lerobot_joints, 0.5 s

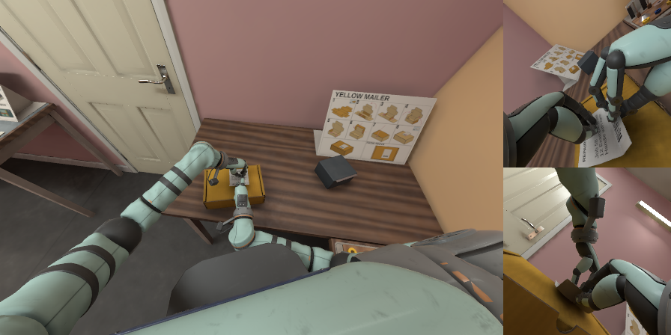R joints 5 11 -57 96 -60 -84 122, 406 -55 898, 81 -11 -57, 55 -20 81, 0, tips 13 31 105, 18 40 105, 3 44 103. L joints 43 12 -43 76 80 -70 -17, 454 -70 886, 2 -11 -99, -16 98 -11, 1, tips 13 -34 103, 18 -47 106, 3 -47 105. Torso joints 334. Base. Head -14 52. Camera 86 -18 1455, 56 -15 -81, -24 -97 1
{"right_j1.pos": 5.1, "right_j2.pos": 10.5, "right_j3.pos": -56.9, "right_j4.pos": 96.5, "right_j5.pos": -60.5, "right_j6.pos": -83.5, "right_j7.pos": 121.6, "right_grip.pos": 0, "right_thumb_x.pos": 12.5, "right_thumb_y.pos": 31.0, "right_thumb_z.pos": 105.0, "right_index_x.pos": 18.4, "right_index_y.pos": 40.4, "right_index_z.pos": 104.9, "right_middle_x.pos": 3.3, "right_middle_y.pos": 43.6, "right_middle_z.pos": 103.4, "left_j1.pos": 43.4, "left_j2.pos": 12.0, "left_j3.pos": -43.1, "left_j4.pos": 76.1, "left_j5.pos": 80.4, "left_j6.pos": -70.3, "left_j7.pos": -17.2, "left_grip.pos": 1, "left_thumb_x.pos": 12.6, "left_thumb_y.pos": -34.1, "left_thumb_z.pos": 103.3, "left_index_x.pos": 18.0, "left_index_y.pos": -47.1, "left_index_z.pos": 105.7, "left_middle_x.pos": 3.0, "left_middle_y.pos": -47.4, "left_middle_z.pos": 105.1, "t1.pos": 334.3, "forward.pos": 0.0, "left.pos": 0.0, "turn_left.pos": 0.0, "pan.pos": -14.0, "tilt.pos": 52.0}

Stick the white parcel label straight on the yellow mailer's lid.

{"right_j1.pos": 5.3, "right_j2.pos": 10.6, "right_j3.pos": -56.6, "right_j4.pos": 97.6, "right_j5.pos": -59.9, "right_j6.pos": -83.4, "right_j7.pos": 120.2, "right_grip.pos": 29, "right_thumb_x.pos": 13.3, "right_thumb_y.pos": 18.5, "right_thumb_z.pos": 103.9, "right_index_x.pos": 18.7, "right_index_y.pos": 57.0, "right_index_z.pos": 106.2, "right_middle_x.pos": 3.2, "right_middle_y.pos": 57.1, "right_middle_z.pos": 104.5, "left_j1.pos": 43.2, "left_j2.pos": 11.7, "left_j3.pos": -43.2, "left_j4.pos": 75.2, "left_j5.pos": 80.2, "left_j6.pos": -69.8, "left_j7.pos": -18.0, "left_grip.pos": 6, "left_thumb_x.pos": 12.7, "left_thumb_y.pos": -29.9, "left_thumb_z.pos": 105.1, "left_index_x.pos": 18.0, "left_index_y.pos": -47.0, "left_index_z.pos": 105.7, "left_middle_x.pos": 3.0, "left_middle_y.pos": -47.5, "left_middle_z.pos": 105.1, "t1.pos": 333.9, "forward.pos": 0.1, "left.pos": 0.0, "turn_left.pos": 0.0, "pan.pos": -13.9, "tilt.pos": 52.0}
